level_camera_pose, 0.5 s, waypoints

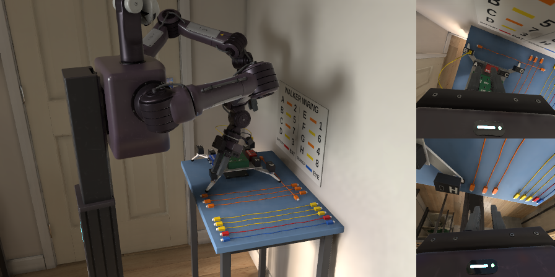R 22 672 1304, -40 87 -29, 60 0 -80, 22. L 178 523 1585, 24 96 13, 48 0 -88, 19. Base. Camera 789, -1 38 92, 100 2 0
R506668576460587471560500420022 L545631646524596513548500412019 B500500500

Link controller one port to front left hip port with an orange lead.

R501678578435571473538499408022 L545631646524596512547500412019
